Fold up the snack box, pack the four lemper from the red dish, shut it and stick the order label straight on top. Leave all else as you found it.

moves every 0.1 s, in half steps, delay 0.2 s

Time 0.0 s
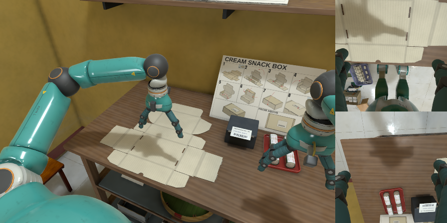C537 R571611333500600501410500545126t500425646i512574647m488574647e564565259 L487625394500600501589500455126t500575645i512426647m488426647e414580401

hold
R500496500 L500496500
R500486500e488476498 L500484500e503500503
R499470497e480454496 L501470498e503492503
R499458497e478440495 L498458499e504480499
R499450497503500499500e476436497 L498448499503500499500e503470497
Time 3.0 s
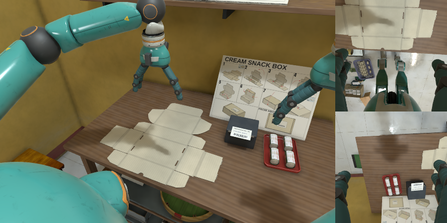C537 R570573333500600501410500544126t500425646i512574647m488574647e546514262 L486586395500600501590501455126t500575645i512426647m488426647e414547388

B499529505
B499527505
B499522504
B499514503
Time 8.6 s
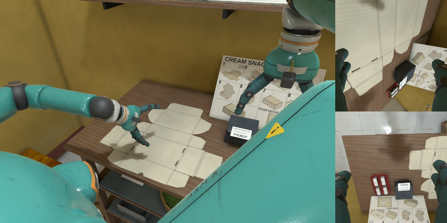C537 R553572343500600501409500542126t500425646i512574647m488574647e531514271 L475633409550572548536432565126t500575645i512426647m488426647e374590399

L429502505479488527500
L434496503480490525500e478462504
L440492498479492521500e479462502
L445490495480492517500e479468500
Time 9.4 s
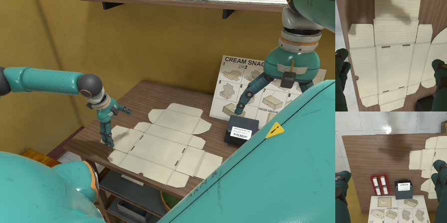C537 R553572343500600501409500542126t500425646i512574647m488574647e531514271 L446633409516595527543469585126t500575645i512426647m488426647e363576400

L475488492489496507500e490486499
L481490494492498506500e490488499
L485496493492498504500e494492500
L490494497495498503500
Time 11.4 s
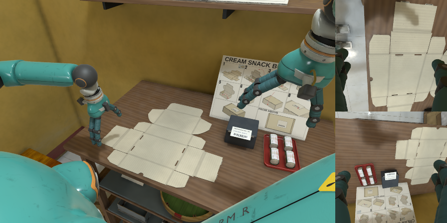C537 R555572345486596526407479531126t500425646i512574647m488574647e536518260 L438631406508598516542483589126t500575645i512426647m488426647e359571399

R507492525553490517500e533550449
R505492531555492517500e535558454
R501488536557492518500e538566459
R500490542560494517500e539576468
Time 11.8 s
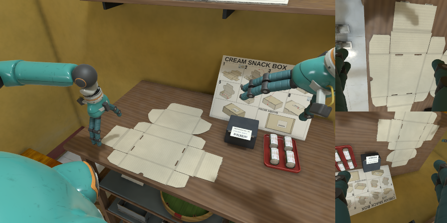C537 R556570349472579554409459512126t500425646i512574647m488574647e542526249 L438631406508598516542483589126t500575645i512426647m488426647e359572399

R498492547560498517500e538582478
R495498557557502518500e542590494
R488496565555504517500e540592506
R477502573549506517500e538592525
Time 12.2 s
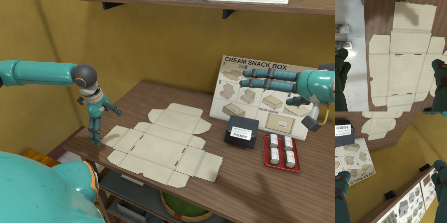C537 R556567358461545580415448488126t500425646i512574647m488574647e551542242 L438631406508598516542483589126t500575645i512426647m488426647e359571399

R462508582543506518500e535590542 Le500498500
R445516590534506517500e530588558
R427524594524506516500e524582577
R412530600514506515500e518574591
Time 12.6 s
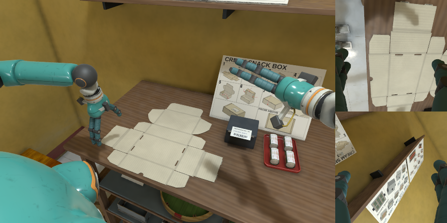C537 R551566374460508591422445471126t500425646i512574647m488574647e559561248 L438630406508598516542482589126t500575645i512426647m488426647e359571399

R401536601504506514500e508566603
R397550602491506514500
R400554599481506515500
R409570595469508518500e479542613
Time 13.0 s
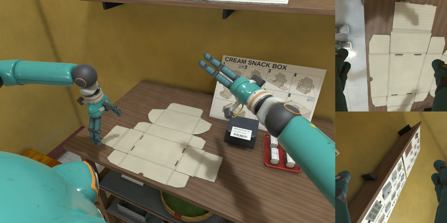C537 R533573395464493593427440467126t500425646i512574647m488574647e562578267 L438631406507598516542483589126t500575645i512426647m488426647e359571399

R420580590462510522500e470540610
R426594584454510521500e463536606
R433604575448512519500e455530603
R437612562444512512500e449524597
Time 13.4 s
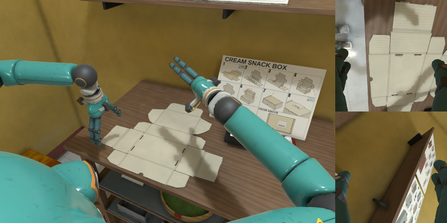C537 R513587416469507595435426484126t500425646i512574647m488574647e558587291 L438631406507598516542483589126t500575645i512426647m488426647e359571399

R445608543443510501500e446516586
R457602524445508489500e447506576
R472592510448504480500e452500567
R486578498452498472500e457494558
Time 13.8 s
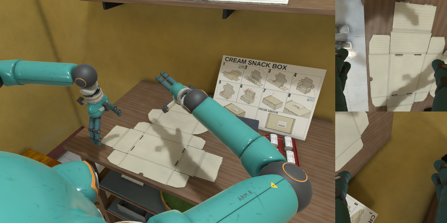C537 R499611430474541587442421520126t500425646i512574647m488574647e547593312 L438630406508598516542482589126t500575645i512426647m488426647e359571399

R497564489455494469500e462488549
R506550481457492470500e464484541
R510542476459492470500e466486535
R513532473463490472500e470486530
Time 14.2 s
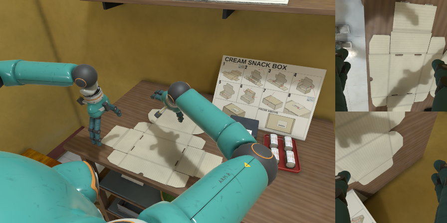C537 R495629429485573566429445544126t500425646i512574647m488574647e538592324 L438631406508598516542483589126t500575645i512426647m488426647e359571399

R515524473466488475500e475484528
R515516471469488480500e478484523
R513510473472488483500e479488521
R512504476476490484500e480488517
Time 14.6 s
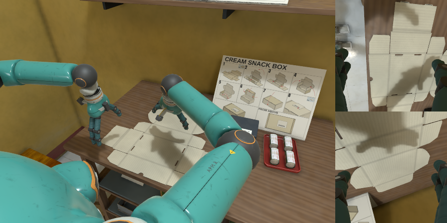C537 R498637423497590543417474550126t500425646i512574647m488574647e531589331 L438631406508598516542483589126t500575645i512426647m488426647e359571399

R509504478479492487500e483490516
R508502482482492490500e486492512
R507500485485494493500
R504500489489496495500
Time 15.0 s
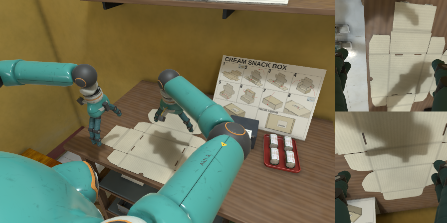C537 R500639417505597525412493546126t500425646i512574647m488574647e527586334 L438630406508598516542483589126t500575645i512426647m488426647e359571399

hold
R501500498
R500500500498500499500
hold
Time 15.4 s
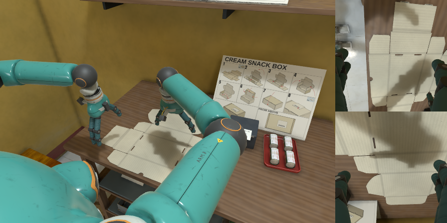C537 R501639415508598518410500543126t500425646i512574647m488574647e526585336 L438631406508598516542483589126t500575645i512426647m488426647e359571399

hold
R502512501 L504508489503500499500t500497500i500503500m500503500
R503530503 L506516475505500497500t500488500i500512500m500512500
R505558506502500501500 L512532454510500495500t500488500i500512500m500512500
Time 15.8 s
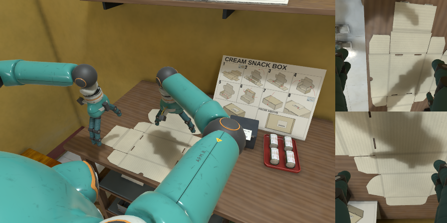C537 R501639414508598517410500543126t500425646i512574647m488574647e525585336 L438631406508598516542483589126t500575645i512426647m488426647e359571399

R506576508 L516544436514500494500t500490500i500511500m500511500
R508580509 L519552426517502493500t500493500i500511500m500511500
R506572506 L520552422518502491500t500494500i500511500m500511500
R503556505502502501500 L519550424518500491500t500494500i500511500m500511500
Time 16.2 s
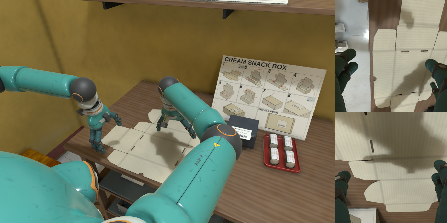C537 R502650416508598517410500543126t500425646i512574647m488574647e524591336 L440637397511597523541475588106t500563646i512439647m488439647e361575400

R501538503 L518546430517500493500t500494500i500511500m500511500
R500520500 L515536446512500495500t500493500i500511500m500511500
R500510500 L509524465508500496500t500492500i500511500m500511500
L503512484t500491500i500512500m500512500
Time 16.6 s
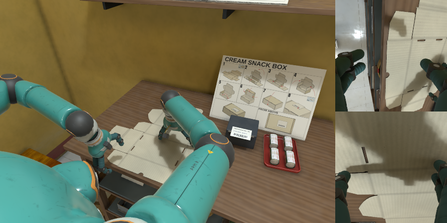C537 R503663417508598518410499544126t500425646i512574647m488574647e521597336 L445648381516592535540461583086t500555646i512452647m488452647e372585399

R500502500 Lt500491500i500510500m500510500
Lt500491500i500505500m500505500
Lt500491500i500504500m500504500
Li500501500m500501500
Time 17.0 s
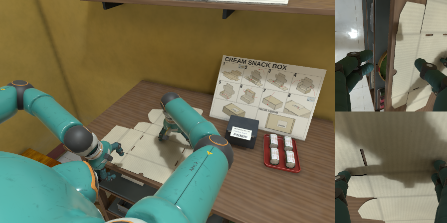C537 R503664417508598518410499544126t500425646i512574647m488574647e520597335 L446651377518591538539458582062t500545646i512465647m488465647e376590399

Lt500494499i500507499m500507499
Li500501500m500501500
R500502500 Lt500493499i500504499m500504499
R500506500 Lt500497500i500498500m500498500
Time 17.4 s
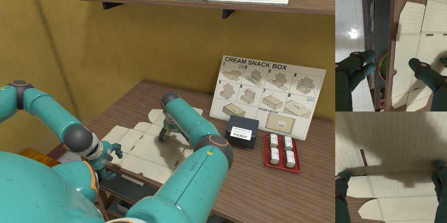C537 R503664417508598518410499544126t500425646i512574647m488574647e520597335 L446651377518591538539458582051t500537646i512468647m488468647e376590399

R500510500
R500510500
R500510500
hold
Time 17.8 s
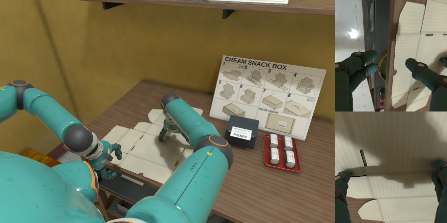C537 R503665417508598518410499544126t500425646i512574646m488574647e520598335 L446651377518591538539458582044t500532645i512470646m488470646e376589399

hold
R499510497
R496510492496500499500
R490510484492500500500
R484510472487500502500
R480510464486498504500i500497501
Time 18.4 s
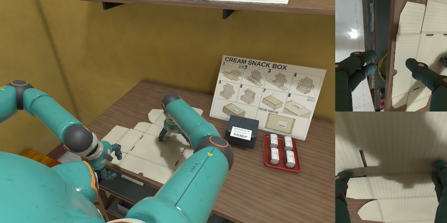C537 R503665416507598518410499544126t500425645i512575646m488574647e521598335 L446651377518591538539458582045t500532645i512469647m488469647e376590399

R481510461484498503500i500496502
R479510460484500503500t500502501i500495502
R479510460484500505500i500494503
R482510463484498503500
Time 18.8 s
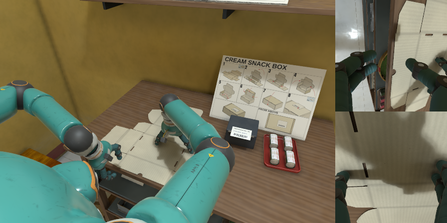C537 R499665410505599510410500543126t500424645i512577645m488574647e521599335 L446651377518591538539458582045t500532645i512469647m488469647e376590399

R486510471489498503500i500494503
R491512481491498501500t500503501i500493503
R495512488
R498512493496500499500m500498501
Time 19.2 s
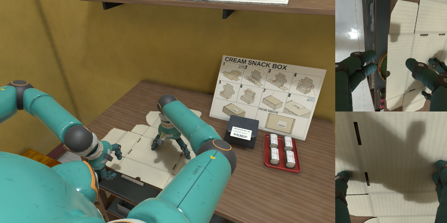C537 R496665404501600502410500543126t500424645i512576646m488575646e522599333 L446651377518591538539458582045t500532645i512469647m488469647e376590399

Ri500493502
hold
R496512492i500493502m500497501
R494510486
R489512476
